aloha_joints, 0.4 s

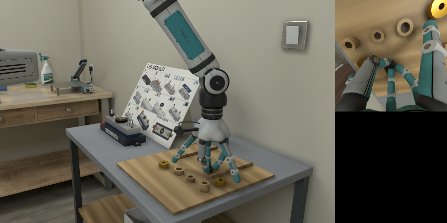R joints 54 64 80 0 36 -48, 414 -492 33, 0 0 -100, 99 -11 0, 16, tips 0 -13 146, 100 -32 140, 11 14 146, -10 14 146, -100 -33 139. Torso joints 841. Base. Camera -347 -787 413, 84 48 -26, 50 -87 1
[0.948, 1.114, 1.396, 0.002, 0.633, -0.840, 0.10, 0.000, -0.013, 0.146, 0.100, -0.032, 0.140, 0.011, 0.014, 0.146, -0.010, 0.014, 0.146, -0.100, -0.033, 0.139, 0.841, 0.000, 0.000, 0.000]

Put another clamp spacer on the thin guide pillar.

[0.836, 0.868, 1.656, 0.000, 0.617, -0.949, 0.01, 0.000, -0.001, 0.139, 0.096, -0.031, 0.143, 0.005, 0.007, 0.141, -0.003, 0.004, 0.140, -0.093, -0.031, 0.143, 0.841, 0.000, 0.000, 0.000]
